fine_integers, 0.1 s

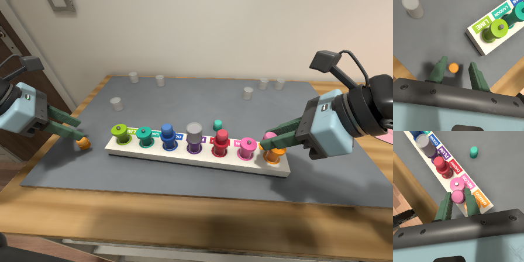R 459 -95 120, 25 57 -79, 91 -42 -2, 26. L 447 360 81, 35 -36 -86, -72 -69 0, 45. Base. Head 10 46. Camera 219 14 368, 68 12 -72, 17 -98 0
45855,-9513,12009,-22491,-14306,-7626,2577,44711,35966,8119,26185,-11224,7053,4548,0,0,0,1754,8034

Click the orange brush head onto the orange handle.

45901,-9523,11998,-22500,-14300,-7628,131,44652,36865,6721,26236,-11174,7038,4548,8,5,1,1748,8009
